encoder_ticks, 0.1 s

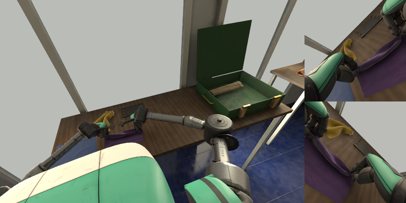R joints 90 40 -89 93 -126 60 -126, 616 -116 33, 1 1 -100, 99 14 1, 0, tips 13 39 125, 23 49 125, 3 52 126, -13 47 122, -28 49 109. L joints 79 33 -75 90 46 -68 49, 618 71 31, 1 0 -100, -99 17 -1, 0, tips 18 -47 121, 22 -60 126, 4 -54 124, -12 -52 122, -27 -54 109. Torso joints 225. Base. Camera 27 -83 700, 75 -19 -63, -30 -95 -8
3070,2508,1034,3104,614,2734,610,0,13,39,125,23,49,125,3,52,126,-13,47,122,-28,49,109,2946,2418,1195,3068,2572,1276,2608,0,18,-47,121,22,-60,126,4,-54,124,-12,-52,122,-27,-54,109,225,0,0,2048

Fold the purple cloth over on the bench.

3064,2494,1032,3074,612,2719,600,0,19,70,110,19,33,118,4,42,122,-13,47,122,-28,49,109,2942,2404,1194,3037,2568,1293,2597,0,19,-64,112,20,-44,119,4,-50,122,-12,-52,122,-27,-54,109,225,0,0,2048
